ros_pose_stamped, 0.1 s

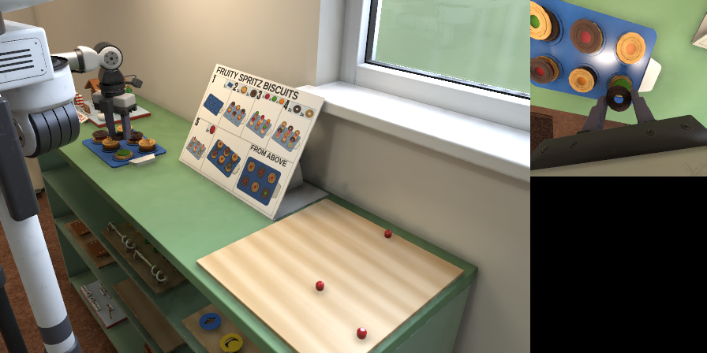R 566 286 80, -1 1 -100, 29 -96 -1, 42. Camera -80 -787 560, 69 56 -46, 64 -77 0
pose: {position: {x: 0.5655, y: 0.2859, z: 0.0801}, orientation: {x: -0.989, y: -0.148, z: 0.002, w: 0.003}}
gripper: {position: 0.0418}

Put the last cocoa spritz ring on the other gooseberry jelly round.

pose: {position: {x: 0.5654, y: 0.2845, z: 0.0601}, orientation: {x: -0.989, y: -0.148, z: 0.002, w: 0.003}}
gripper: {position: 0.0402}
